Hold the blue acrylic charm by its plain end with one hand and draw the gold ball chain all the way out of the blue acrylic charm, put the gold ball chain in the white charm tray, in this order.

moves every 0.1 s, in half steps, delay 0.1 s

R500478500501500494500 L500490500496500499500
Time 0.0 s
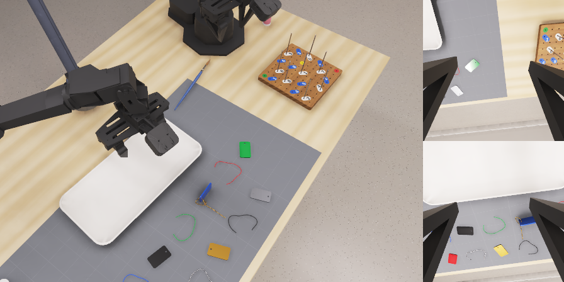C558 R466678357498600500572501569066 L516654420500600501572499569066

R502480498501498494500 L501496494494504499500
R507482495499496492500 L502502486490508498500
R514488490498492490500 L500514472482518497500
R521494485496490485500 L498528459476526498500
R528502478494486483500 L498534449470532497500
R535504469495482481500 L497536443468534497500
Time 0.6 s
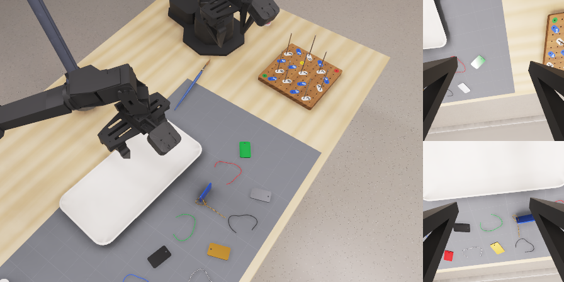C558 R468680356502600498568500573066 L516658415501600494579504561066

R540500466493480479500 L497534439466534497500
R544498464493480477500 L497536439466536497500
R546500466491478476500 L497538439466536497500
R547502469491478476500 L495542441466534497500
R547506469491478476500 L495542441466534499500
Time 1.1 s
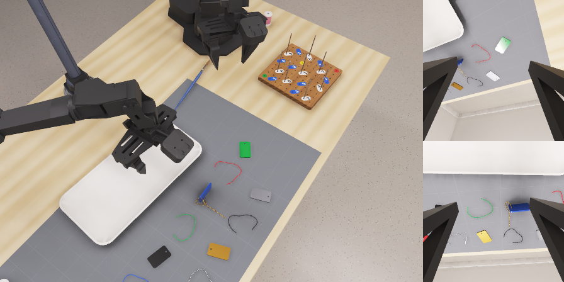C558 R476685350514599495556497583066 L515667403498596472593512536066

R550510467491478478500 L495544439468534499500
R550512465491478478500 L496542435468534499500
R548514465493478481469 L498542433468532499469
R548518467493478481500 L498542433468532499500
R546518466491478480500 L500542435468532499500
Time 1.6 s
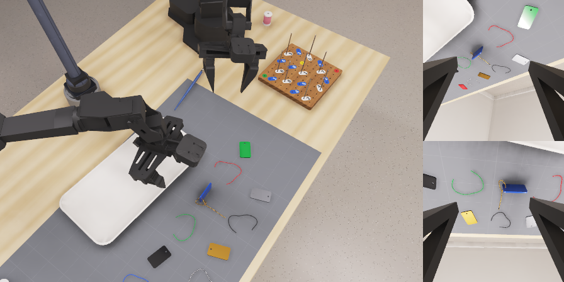C558 R486689345528596493541495591061 L514677391490588454599515507061

R548518467491478478500 L498544435468532499500
R547518469491478478500 L497544437470532499500
R549520469491478478500 L495544437469532501500
R551522467493480481500 L495542439469530501500
R551526469493480481500 L497540437469530501500
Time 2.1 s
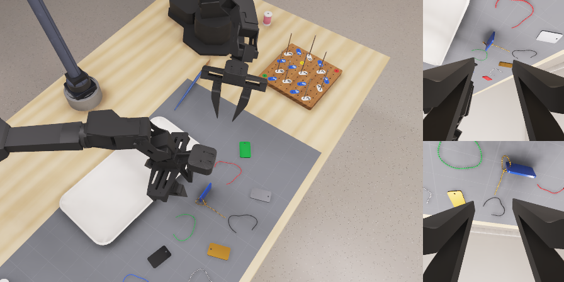C558 R495695339541591492525497597035 L513687378477578441596511476035

R549530473493480481500 L497542437469528501500
R545530483495484481500 L500544433469528503500
R535540495496488485500 L501540429467528503500
R524546504 L499544429471524504500
R517542509 L492550436477518503500
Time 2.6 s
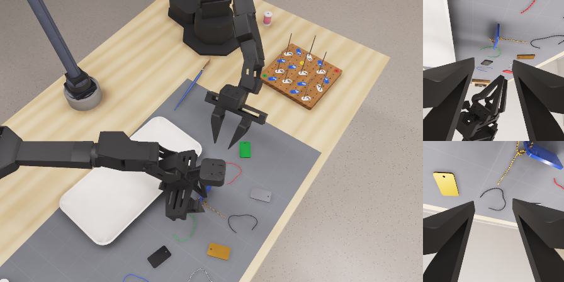C558 R503705334550586494513500599035 L512699367462566435587502451035

R511530510 L488548446483510504500
R508518511 L487538455
R507506509 L489520468
L491504476
hold
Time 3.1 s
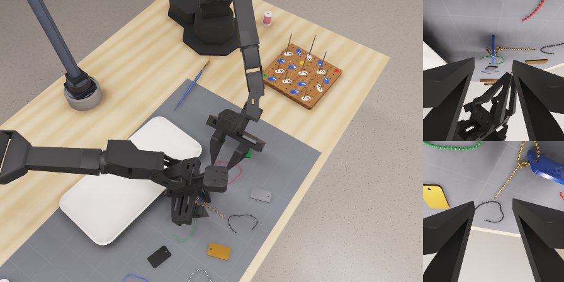C558 R505712336550586494512499599035 L509710360457561433584500446035

hold
R506488503 L500484486496500499487
R513494506 L493490477495500503500
R523498510501500496486 L485500467495500505500
R534502515 L476510456495500507500
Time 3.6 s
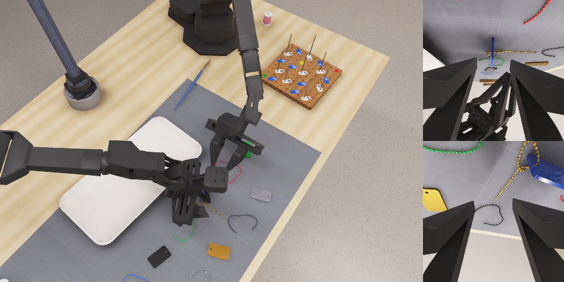C558 R505714336550587494512500599035 L509711358457560433584501446022

R539506520503500494500 L471512449495500507500
R533512519 L473512449
R526514514 L478508456493500503478
R519510509 L487500468
R513504506501502494479
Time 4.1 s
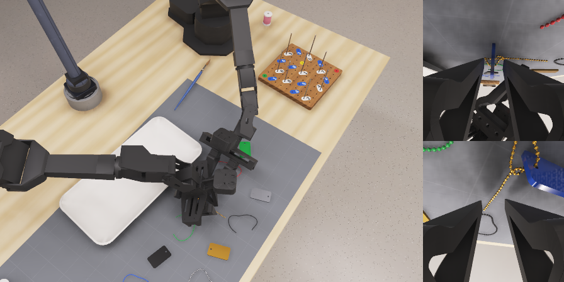C558 R510721338549587495512499599021 L504717351454558433584504446008

R512496504 L498484484
L500484488496498499500
hold
hold
hold
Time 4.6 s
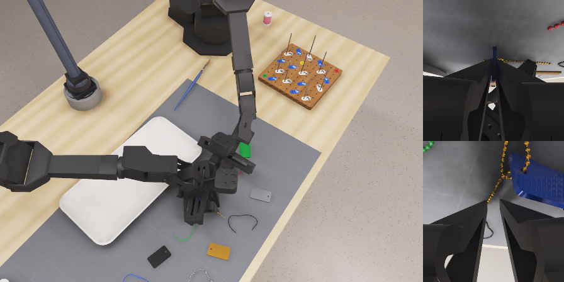C558 R511721340551586495512498599003 L504718350454558432584504446002

hold
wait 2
R504482488 L498488490
R504468484501500496500 L498492490
R506446477499500494500 L497494491
R507424467500502490500
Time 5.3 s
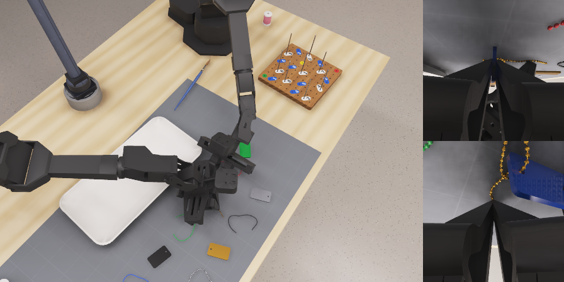C558 R511721340551586495512498599000 L504718350454557432584504447002

R511400457498504484500
R518380450497504477500
R521366453496502471500
R523364457497500469500
R522362461497500469500
